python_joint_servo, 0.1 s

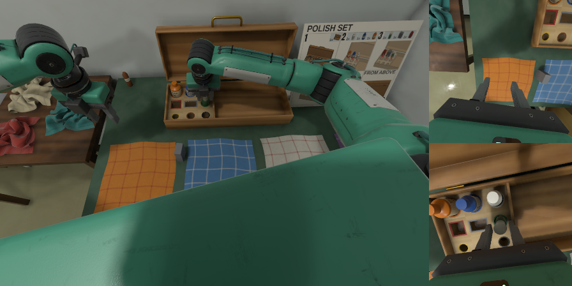R joints 63 29 -74 99 57 -93 77, 603 -109 858, 17 -5 -98, -21 -98 1, 37. L joints 92 50 -93 120 90 -88 50, 492 204 980, 0 1 -100, -34 -94 -1, 48. Torso joints 638. Base. Head -15 62. Camera 118 -16 1409, 45 -12 -89, -26 -97 0
right.servo_j([1.101, 0.508, -1.297, 1.725, 0.990, -1.630, 1.344])
right.gripper.move(0.037)
left.servo_j([1.605, 0.870, -1.631, 2.095, 1.566, -1.536, 0.877])
left.gripper.move(0.048)
torso.move(0.638)
base.move(0.000, 0.000, 0.000)
head.move(-0.263, 1.083)

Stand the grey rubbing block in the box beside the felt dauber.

right.servo_j([1.122, 0.508, -1.279, 1.741, 1.013, -1.662, 1.348])
